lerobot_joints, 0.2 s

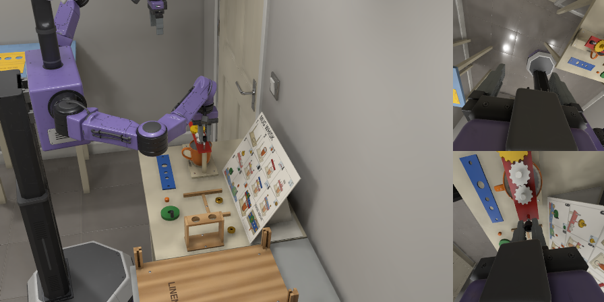R joints 87 45 96 93 -55 -114 3, 542 -202 180, 0 0 -100, 99 -12 0, 17. L joints 151 44 45 83 -8 -124 69, 499 309 433, 0 0 -100, 0 -100 0, 94. Torso joints 825. Base. Camera 35 -1701 1227, 30 76 -57, 93 -35 3
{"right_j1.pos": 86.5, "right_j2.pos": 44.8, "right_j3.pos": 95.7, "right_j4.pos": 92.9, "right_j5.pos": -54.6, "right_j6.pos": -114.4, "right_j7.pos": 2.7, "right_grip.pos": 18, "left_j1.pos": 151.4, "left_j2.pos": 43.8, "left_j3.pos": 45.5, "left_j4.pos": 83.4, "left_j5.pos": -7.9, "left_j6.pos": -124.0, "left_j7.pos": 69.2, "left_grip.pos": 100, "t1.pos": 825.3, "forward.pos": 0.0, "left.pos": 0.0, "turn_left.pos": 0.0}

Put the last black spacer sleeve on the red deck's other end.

{"right_j1.pos": 85.9, "right_j2.pos": 44.7, "right_j3.pos": 95.7, "right_j4.pos": 92.5, "right_j5.pos": -55.5, "right_j6.pos": -113.7, "right_j7.pos": 1.9, "right_grip.pos": 7, "left_j1.pos": 151.3, "left_j2.pos": 43.7, "left_j3.pos": 45.5, "left_j4.pos": 83.4, "left_j5.pos": -7.9, "left_j6.pos": -123.9, "left_j7.pos": 69.2, "left_grip.pos": 100, "t1.pos": 825.3, "forward.pos": -0.1, "left.pos": 0.0, "turn_left.pos": 0.0}
